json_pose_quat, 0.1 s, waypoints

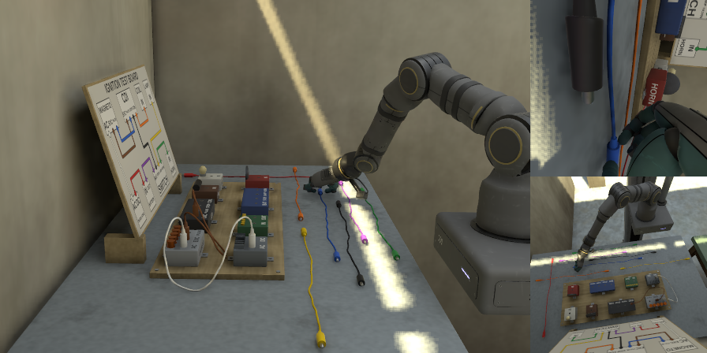R 364 -558 7, -1 -76 -65, 100 -2 0, 12, tips 14 22 91, 14 57 91, 5 36 62. Base. Camera 500 1036 470, 1 -97 -26, -100 -1 1
{"arm": {"position": [0.364, -0.558, 0.007], "rotation": [0.297, 0.648, 0.635, -0.299], "gripper": 0.012, "thumb": [0.014, 0.022, 0.091], "index": [0.014, 0.057, 0.091], "middle": [0.005, 0.036, 0.062]}, "base": [0.000, 0.000, 0.000]}

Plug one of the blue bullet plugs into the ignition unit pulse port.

{"arm": {"position": [0.364, -0.558, 0.005], "rotation": [0.298, 0.646, 0.636, -0.299], "thumb": [0.014, 0.021, 0.091], "middle": [0.005, 0.037, 0.062]}, "base": [0.000, 0.001, 0.000]}
